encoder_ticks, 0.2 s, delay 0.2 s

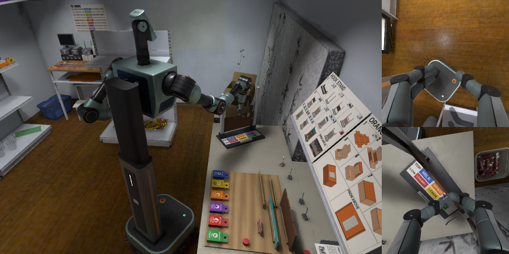R joints 46 5 58 8 -103 -26, 639 -266 1004, 2 7 -100, 91 41 5, 16, tips 0 -7 144, 12 14 144, -12 38 147. L joints -55 10 133 0 -98 -142, 53 293 871, -34 14 -93, 82 52 -22, 39, tips 0 29 146, 12 -28 146, -12 -28 147. Torso joints 842. Base. Camera -754 -963 1878, 64 53 -55, 62 -78 -3
2569,2107,2711,2141,876,1748,16,0,-7,144,12,14,144,-12,38,147,1425,2162,3561,2050,927,429,39,0,29,146,12,-28,146,-12,-28,147,842,0,0,2048

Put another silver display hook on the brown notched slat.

2565,2105,2699,2135,890,1746,1,0,1,141,12,3,140,-12,37,147,1425,2162,3561,2050,928,429,40,0,29,146,12,-28,146,-12,-28,147,842,0,0,2048
